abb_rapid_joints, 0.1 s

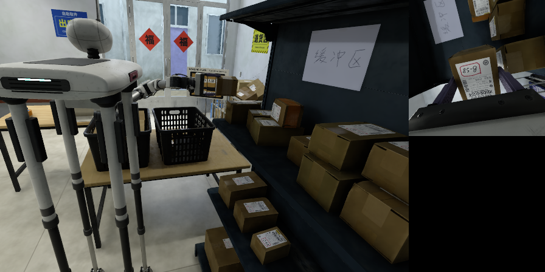R joints 24 104 67 120 146 55 15, 230 -596 712, -11 -99 -1, -1 1 -100, 87. Torso joints 677. Base. Camera -913 -431 901, 92 -9 -39, -7 -100 5
MoveAbsJ [24.4,104.2,66.5,120.0,146.2,54.6,14.8], vmax, fine, tool0;
g_MoveTo 86.5;
Set_torso [677.0];
Set_base [0.0,0.0,0.0];

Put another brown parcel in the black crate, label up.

MoveAbsJ [23.1,103.3,66.2,121.1,146.5,54.3,14.6], vmax, fine, tool0;
g_MoveTo 76.7;
Set_base [-0.1,0.0,0.0];
